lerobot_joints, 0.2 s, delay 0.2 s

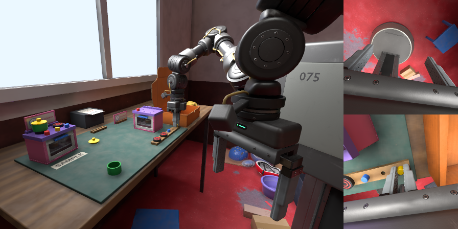R joints 44 127 -71 132 -58 7 -23, 139 -593 833, 0 0 -100, -82 -57 0, 13. L joints 131 -8 -102 122 -53 26 -136, 314 -39 931, 0 0 -100, 0 -100 0, 110. Torso joints 596. Camera 537 125 1122, -44 -85 -28, -89 46 2
{"right_j1.pos": 44.4, "right_j2.pos": 127.3, "right_j3.pos": -70.9, "right_j4.pos": 132.1, "right_j5.pos": -58.4, "right_j6.pos": 6.7, "right_j7.pos": -23.3, "right_grip.pos": 12, "left_j1.pos": 131.3, "left_j2.pos": -7.6, "left_j3.pos": -101.6, "left_j4.pos": 121.5, "left_j5.pos": -52.9, "left_j6.pos": 25.7, "left_j7.pos": -136.5, "left_grip.pos": 100, "t1.pos": 596.2}

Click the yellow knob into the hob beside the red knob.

{"right_j1.pos": 44.1, "right_j2.pos": 128.3, "right_j3.pos": -69.4, "right_j4.pos": 132.4, "right_j5.pos": -58.9, "right_j6.pos": 7.9, "right_j7.pos": -23.0, "right_grip.pos": 8, "left_j1.pos": 131.3, "left_j2.pos": -7.5, "left_j3.pos": -101.6, "left_j4.pos": 121.6, "left_j5.pos": -52.9, "left_j6.pos": 25.7, "left_j7.pos": -136.5, "left_grip.pos": 100, "t1.pos": 596.3}
